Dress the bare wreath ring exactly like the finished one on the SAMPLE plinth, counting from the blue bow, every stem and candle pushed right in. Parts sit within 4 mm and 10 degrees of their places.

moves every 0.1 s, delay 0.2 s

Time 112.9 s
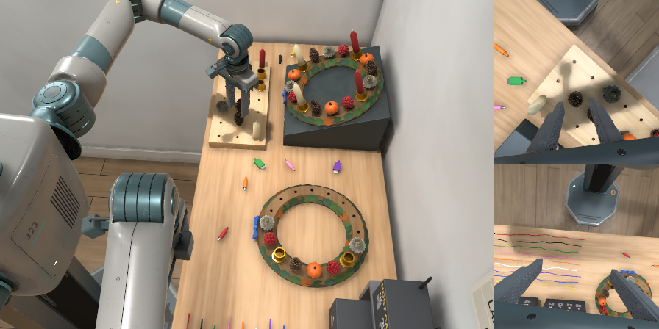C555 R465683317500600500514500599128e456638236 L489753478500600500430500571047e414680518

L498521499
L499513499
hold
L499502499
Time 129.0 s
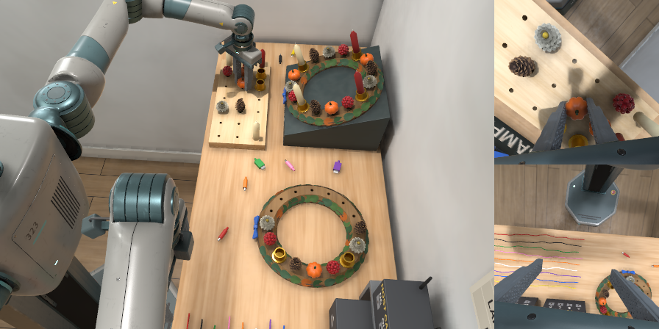C555 R465683317500600500514500599128e455639236 L493765520500600500430500571037e409681519

L499445500
L499434499
L501428496500499500500
L504427490500498500500
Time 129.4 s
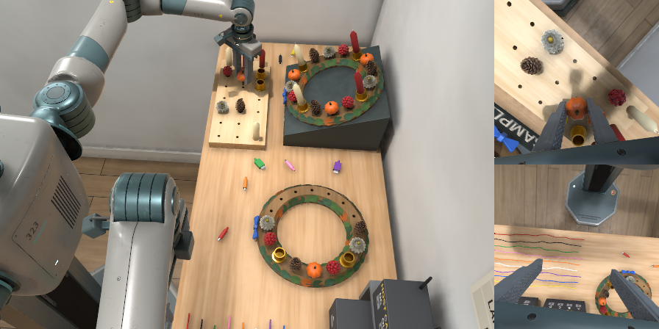C555 R465683317500600500514500599128e455639236 L493755520500600500430500571037e408681519

L510430481500497500500
L516435471500496500500
L522443460500496501500
L527452452500496501500
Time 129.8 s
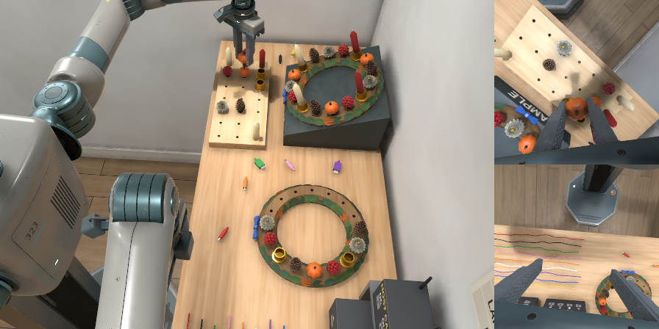C555 R465683317500600500514500599128e455639236 L495733517501600500428500570037e409679519

L531461446500496501500
L534468442500496500500e551486483
L536474439500495500500
L536479438500496500500
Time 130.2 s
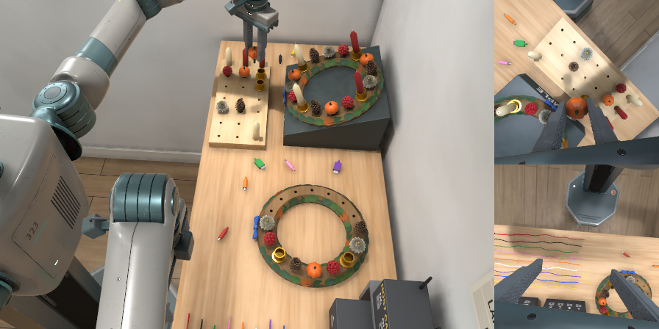C555 R465683317500600500514500599128e455639236 L504718502500600500425500566037e422676516

L537483437500496500500
L537487437500496499500
L537490436499496499500
L537493435499496499500
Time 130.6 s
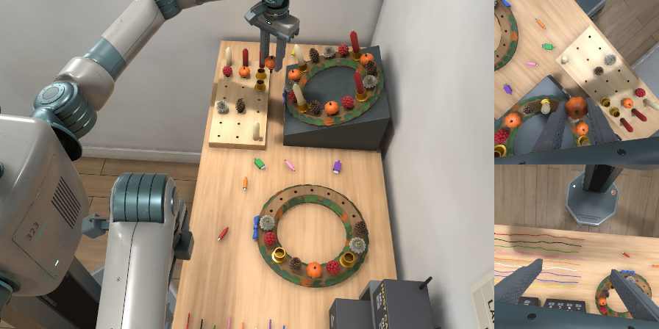C555 R465683317500600500514500599128e455639236 L516712483499600501422499563037e438672510

L537495435499496500500e550488465
L538496435500496500500
L538497435500496499500
L538499435500496499500
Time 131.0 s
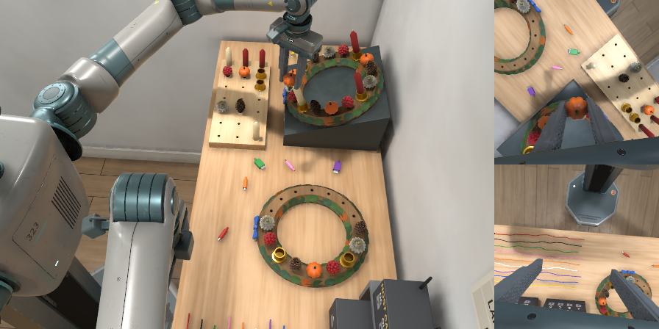C555 R465683317500600500514500599128e455638236 L528710463499600500419500559037e454669501

L538501435500495499500
L538503436500495499500
L537505436500496499500
L537508436500496499500
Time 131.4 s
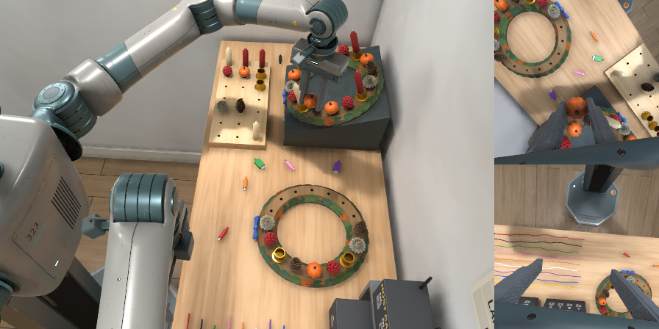C555 R465683317500600500514500599128e455638236 L539710445499600500417499556037e469666487

L537511436500496499500
L537514437500496499500
L536519438500496499500
L535524440500496499500
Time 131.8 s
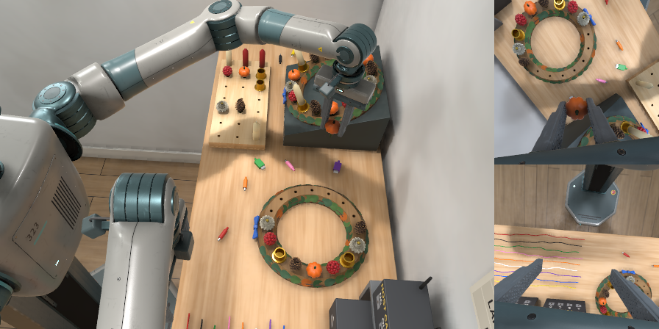C555 R465683317500600500514500599128e455638236 L553713423499600500414499551037e482665471

L533532443500496499500
L530539448500496499500
L525549456500496499500
L521555465500496498500
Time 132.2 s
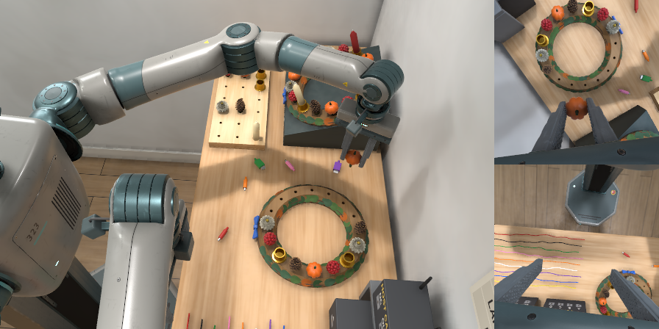C555 R465683316500600500514500599128e455638236 L564721404499600500412499547037e492667451

L513554477
L507547487
L503531495500499499500
L500516498
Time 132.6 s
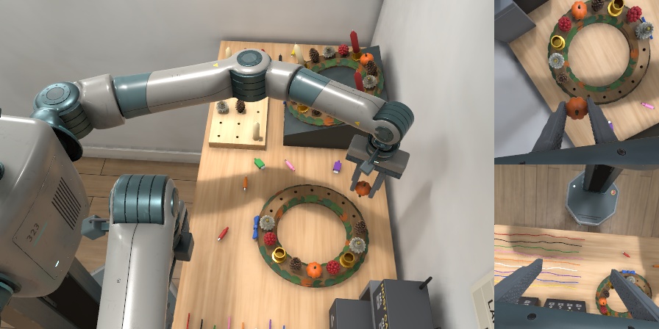C555 R465683316500600500514500599128e455638236 L570736393499600500410499544037e497675437

hold
hold
hold
hold
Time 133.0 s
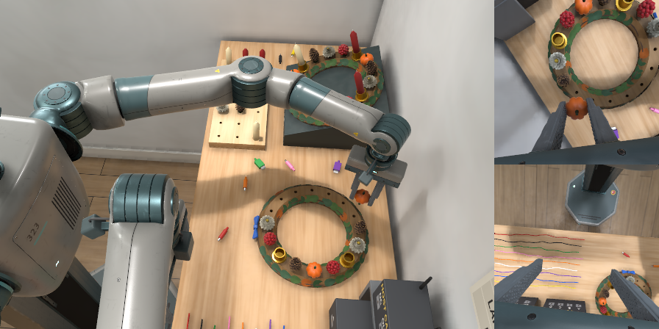C555 R465683316500600500514500599128e455638236 L572743392500600500410500543037e498679436

hold
hold
L498499501
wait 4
L498511500
